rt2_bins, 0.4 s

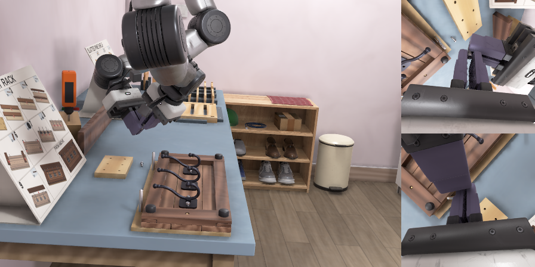R 51 22 135, -52 44 -73, 64 77 0, 2. L 20 33 155, 50 -41 -76, 64 -42 64, 8. Base. Camera -96 1296 462, -1 -97 -25, -100 0 6

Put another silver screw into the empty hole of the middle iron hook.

0 128 128 128 128 128 128 205 128 128 128 128 128 128 255 128 128 128
